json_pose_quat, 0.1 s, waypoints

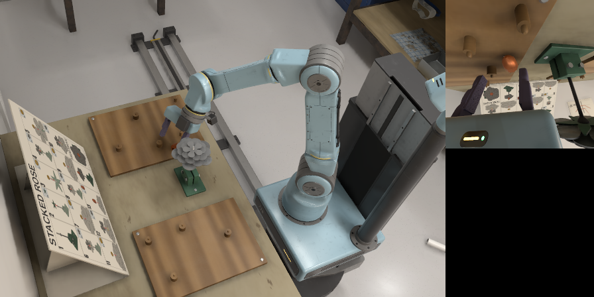R 431 -199 37, 46 24 -86, -44 90 2, 59. Camera 799 595 1166, -34 -52 -79, -90 41 11
{"arm": {"position": [0.431, -0.199, 0.037], "rotation": [0.258, -0.215, 0.940, 0.068], "gripper": 0.059}}

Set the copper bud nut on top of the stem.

{"arm": {"position": [0.431, -0.200, 0.020], "rotation": [0.256, -0.219, 0.939, 0.067], "gripper": 0.033}}
